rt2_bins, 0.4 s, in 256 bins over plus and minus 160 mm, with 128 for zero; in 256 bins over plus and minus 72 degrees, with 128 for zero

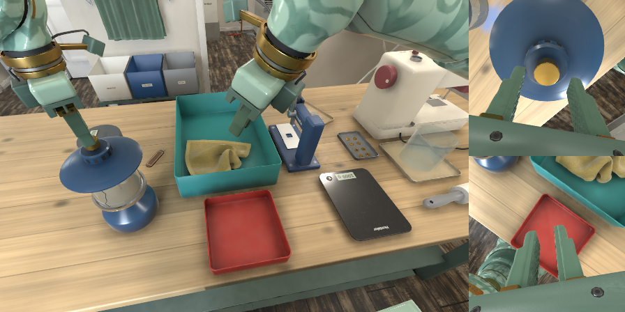R 401 -101 334, 28 27 -92, 69 -73 0, 18. L 505 178 289, 0 0 -100, -91 -42 0, 46. Base. Head -14 46. Camera 125 -20 554, 67 -17 -72, -25 -97 0

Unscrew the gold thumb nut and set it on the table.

0 128 128 128 128 128 128 214 129 128 112 128 128 98 149 128 128 128 128 128
